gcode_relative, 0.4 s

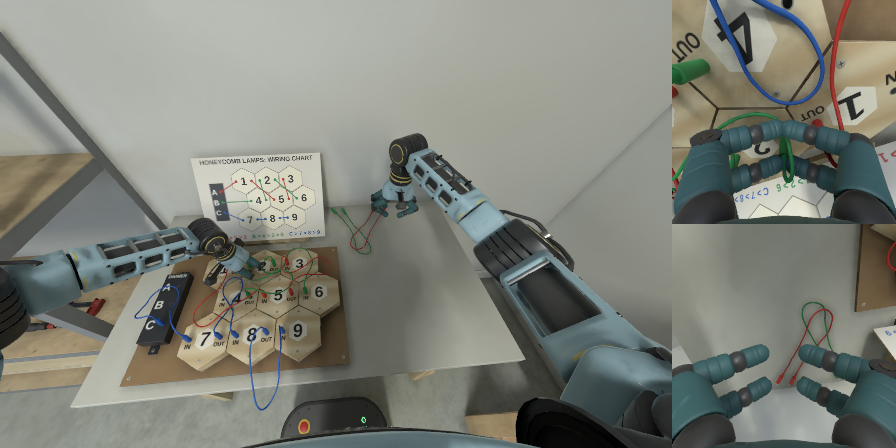R 604 -221 172, 2 0 -100, 16 99 0, 24, tips 18 -20 109, 19 20 109, -19 20 109, -19 -20 109. L 520 242 53, 19 -8 -98, 50 87 3, 0, tips 19 5 110, 19 -6 111, -19 -8 106, -19 9 106. Base. Head -5 48. Camera 130 -7 671, 67 -6 -74, -9 -100 0

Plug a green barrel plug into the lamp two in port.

T1 G91 G1 X0.8 Y0.3 Z-0.4 A0.0 B0.0 C0.0 S24.4
T2 G91 G1 X1.0 Y0.1 Z9.1
T2 M100 (thumb) 0.0 -1.2 -0.9
T2 M100 (index) 0.0 0.9 -1.0
T2 M100 (middle) 0.0 1.1 -0.8
T2 M100 (ring) 0.0 -1.4 -0.9
